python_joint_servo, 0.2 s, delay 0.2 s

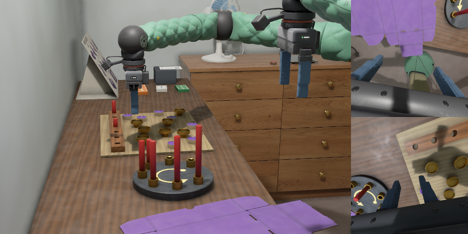R joints 96 39 -94 92 -85 89 -127, 853 -175 153, 0 0 -100, -1 -100 0, 40. L joints 109 67 -82 133 113 -103 68, 517 293 324, 0 0 -100, 0 -100 0, 110. Torso joints 575. Base. Camera 843 1270 548, -8 -96 -28, -100 8 0
right.servo_j([1.679, 0.678, -1.644, 1.602, -1.489, 1.556, -2.208])
right.gripper.move(0.040)
left.servo_j([1.902, 1.176, -1.431, 2.314, 1.968, -1.804, 1.195])
left.gripper.move(0.110)
torso.move(0.575)
base.move(0.000, 0.000, 0.000)

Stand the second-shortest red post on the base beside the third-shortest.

right.servo_j([1.683, 0.780, -1.656, 1.549, -1.496, 1.556, -2.316])
left.servo_j([1.902, 1.176, -1.430, 2.313, 1.968, -1.804, 1.194])
